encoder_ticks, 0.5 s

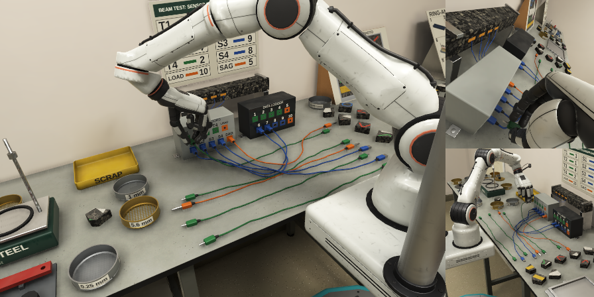R joints -41 43 69 -65 113 100, 595 301 108, 4 0 -100, -2 -100 0, 9, tips 21 51 177, 34 80 178, 9 82 178, -14 60 80, -31 59 72. Torso joints 468. Base. Camera -234 552 539, 80 -34 -49, -44 -90 -9
1585,2540,2834,1306,3334,3189,9,21,51,177,34,80,178,9,82,178,-14,60,80,-31,59,72,468,0,0,2048

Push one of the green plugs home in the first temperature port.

1593,2564,2815,1311,3329,3198,0,24,81,165,31,68,173,8,68,172,-14,61,80,-30,60,72,468,0,0,2048
